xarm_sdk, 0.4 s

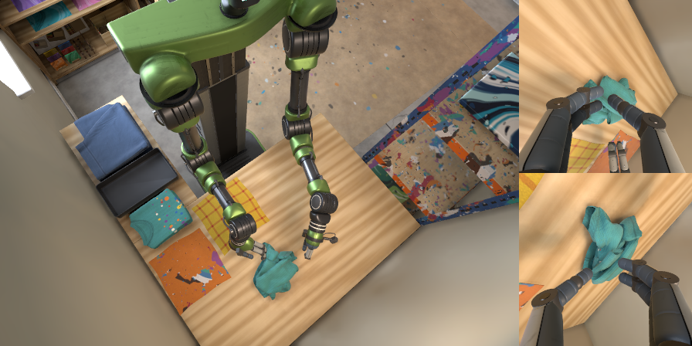R 546 -237 111, 59 25 -77, 40 74 54, 36, tips 0 -27 146, 12 26 147, -12 26 147. L 641 -69 161, 33 -27 -91, 58 -70 41, 6, tips 0 12 146, 12 -11 146, -12 -11 147. Base. Camera 550 -336 1399, -21 22 -95, 55 83 7
right.set_servo_cartesian([546.4, -237.5, 111.5, 144.7, 19.9, 138.2])
right.set_gripper_position(242)
right.move_thumb(0.0, -26.9, 145.8)
right.move_index(11.5, 26.1, 146.8)
right.move_middle(-11.5, 26.0, 146.5)
left.set_servo_cartesian([641.3, -68.5, 161.5, 155.4, -4.3, 41.6])
left.set_gripper_position(38)
left.move_thumb(0.0, 11.7, 145.6)
left.move_index(11.5, -11.1, 146.4)
left.move_middle(-11.5, -11.1, 146.6)
base.move(0.0, 0.0, 0.0)

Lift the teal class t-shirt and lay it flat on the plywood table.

right.set_servo_cartesian([560.8, -234.2, 93.7, 135.0, 6.0, 124.1])
right.set_gripper_position(243)
right.move_thumb(0.0, -26.1, 145.7)
right.move_index(11.5, 26.4, 146.8)
right.move_middle(-11.5, 26.4, 146.5)
left.set_servo_cartesian([641.1, -68.6, 161.5, 155.4, -4.2, 41.6])
left.set_gripper_position(42)
left.move_thumb(0.0, 11.7, 145.8)
left.move_index(11.5, -11.2, 146.8)
left.move_middle(-11.5, -11.6, 146.4)
